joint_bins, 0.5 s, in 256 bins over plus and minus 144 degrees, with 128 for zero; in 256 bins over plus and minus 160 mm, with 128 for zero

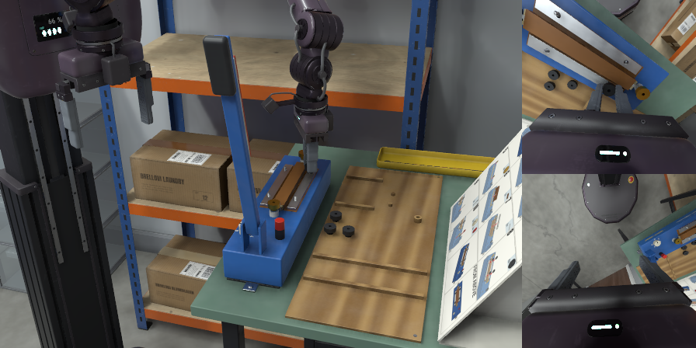R joints 151 12 -119 139 -37 31 -145, 267 -33 325, 0 0 -100, 0 100 0, 110. L joints 55 100 -95 121 -53 -14 162, 252 424 90, 0 0 -100, -83 56 0, 22. Torso joints 834. Base. Camera 1037 -448 676, -65 60 -46, 69 72 -3

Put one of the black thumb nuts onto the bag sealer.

128 128 128 128 128 128 128 255 124 128 131 128 129 128 83 31 128 128 128 128
